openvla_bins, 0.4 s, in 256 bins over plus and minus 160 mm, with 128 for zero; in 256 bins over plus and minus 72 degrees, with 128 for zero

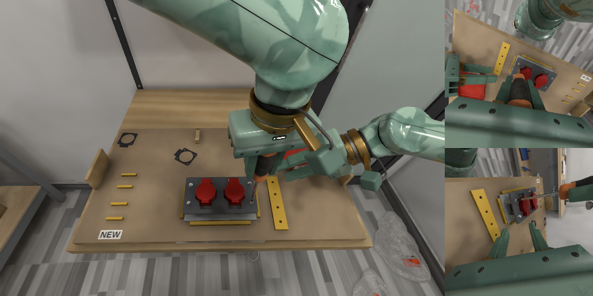R 141 51 450, -82 38 43, -57 -52 -64, 42. L 66 36 352, -1 63 78, -98 14 -12, 29. Base. Head 0 50. Camera 499, 0 -64 -77

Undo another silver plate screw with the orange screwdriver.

128 128 128 128 128 128 97 128 128 128 128 184 196 0 128 128 128 128 128
